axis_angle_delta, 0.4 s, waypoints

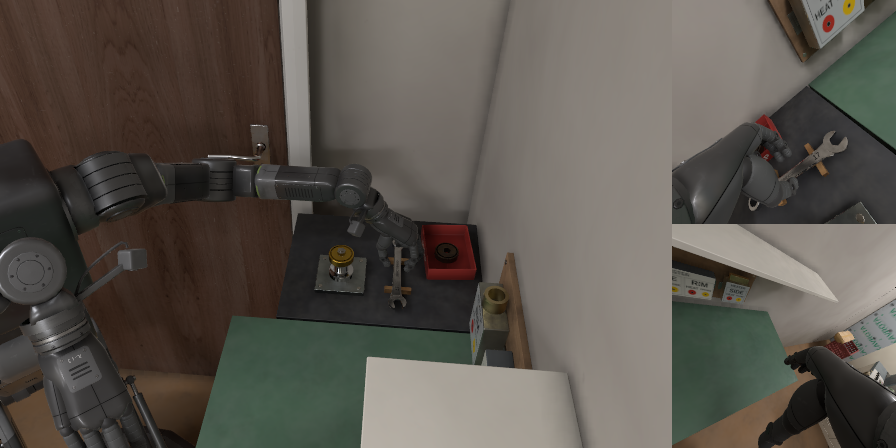R 428 82 378, 0 0 -100, 100 0 0, 96, tips 15 -12 123, 21 106 124, 4 106 125, -13 107 122, -28 104 102. L 172 741 54, 1 0 -100, -69 -72 -1, 29, tips 15 -25 124, 23 -69 126, 6 -69 125, -10 -40 66, -22 -39 60. Base. Camera 884 71 1059, -60 42 -68, 57 82 0

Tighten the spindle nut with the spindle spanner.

right position: 0.0 0.0 0.0
left position: 0.1 0.3 -0.2; rotation: 0.02 0.13 0.99 3.0; gripper: 3.0; thumb: 0.0 0.0 0.0; index: 0.1 0.0 0.0; middle: 0.0 0.0 0.0; ring: 0.0 0.0 -0.1; little: 0.0 0.0 0.0
